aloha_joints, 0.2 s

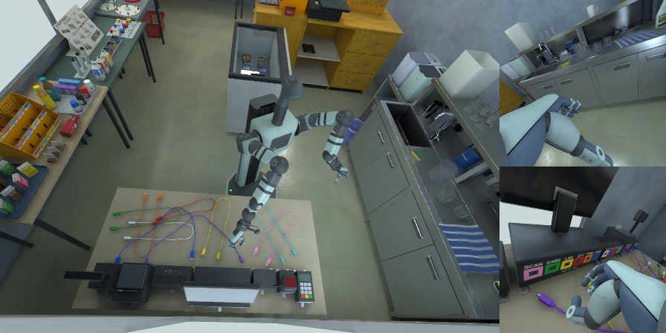R joints 119 -9 -43 104 -6 8 95, 526 -482 95, 46 0 -89, -1 -100 0, 11, tips 14 22 90, 15 56 92, 5 36 62, -8 34 56. L joints 142 11 20 128 60 5 97, 461 314 134, 42 0 -91, 0 -100 0, 81, tips 13 10 103, 18 -89 104, 3 -89 105, -11 -90 102. Torso joints 689. Base. Camera 755 -703 1336, -43 35 -83, 48 87 12
[2.477, 0.195, 0.347, 2.228, 1.044, 0.085, 1.700, 1.00, 0.013, 0.010, 0.103, 0.018, -0.089, 0.104, 0.003, -0.089, 0.105, -0.011, -0.090, 0.102, 2.076, -0.153, -0.745, 1.820, -0.103, 0.134, 1.663, 0.14, 0.014, 0.022, 0.090, 0.015, 0.056, 0.092, 0.005, 0.036, 0.062, -0.008, 0.034, 0.056, 0.689, 0.000, 0.000, 0.000]

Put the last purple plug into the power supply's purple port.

[2.477, 0.195, 0.347, 2.228, 1.044, 0.085, 1.699, 1.00, 0.013, 0.010, 0.103, 0.018, -0.089, 0.104, 0.003, -0.089, 0.105, -0.011, -0.090, 0.102, 1.980, -0.127, -0.705, 1.724, -0.054, 0.124, 1.711, 0.14, 0.014, 0.023, 0.090, 0.015, 0.056, 0.092, 0.005, 0.037, 0.063, -0.008, 0.033, 0.055, 0.689, 0.000, 0.000, 0.000]
